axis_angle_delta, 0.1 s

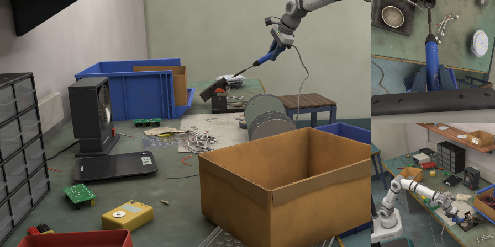R 591 -431 964, 47 -27 -84, 48 -72 50, 22. Camera 250 1390 1201, 36 -89 -27, -93 -36 -5

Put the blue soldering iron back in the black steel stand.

position: 1.0 0.2 -0.7; rotation: -0.15 -0.74 -0.66 0.5; gripper: 0.0
